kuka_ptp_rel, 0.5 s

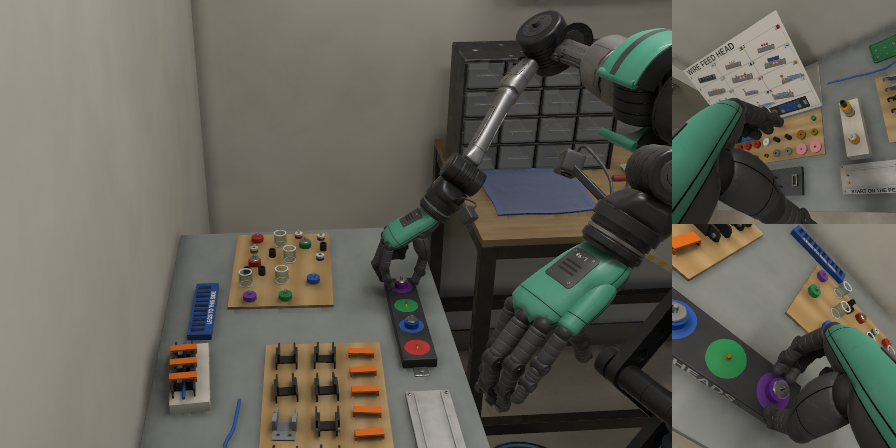R joints 83 103 -114 128 -154 43 -105, 352 -412 34, 0 -1 -100, 95 -31 0, 30, tips 15 24 124, 23 70 126, 6 69 125, -10 40 66, -21 39 59. L joints 67 34 -32 101 42 -103 34, 564 191 322, 0 0 -100, -100 0 0, 96, tips 15 12 123, 21 -106 124, 4 -106 125, -13 -107 122, -28 -104 102. Torso joints 283. Base. Camera 1029 693 827, -39 -79 -47, -90 44 0

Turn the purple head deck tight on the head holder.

R: PTP_REL {A1 -8.77, A2 0.73, A3 8.34, A4 -5.64, A5 24.59, A6 -16.13, A7 -39.24}
R: GRIP(29.9)
L: PTP_REL {A1 -0.11, A2 0.07, A3 0.04, A4 0.16, A5 0.02, A6 -0.01, A7 0.05}
